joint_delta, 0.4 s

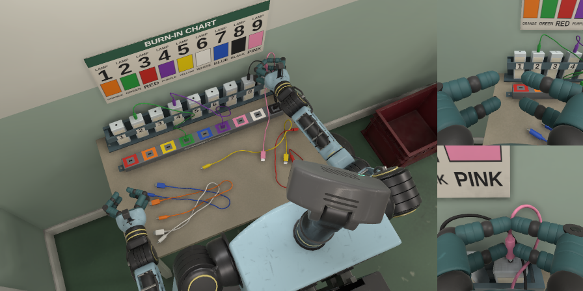R joints 17 12 -15 81 -21 -20 128, 693 -232 965, 98 0 -20, 0 -100 0, 0, tips 19 -5 109, 19 7 109, -19 11 108, -19 -11 108. L joints -48 24 17 124 36 5 83, 422 366 975, 100 0 -9, 0 -100 0, 22, tips 19 19 109, 19 -19 109, -19 -19 110, -19 19 109. Torso joints 773. Base. Camera -38 223 2125, 39 -14 -91, -37 -93 -1

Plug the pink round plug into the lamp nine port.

R474415593465385629502500t500505497i500492494m500493496r500507496 L502500500499500499500499t500500500i500500500m500500500r500500500 B500500500
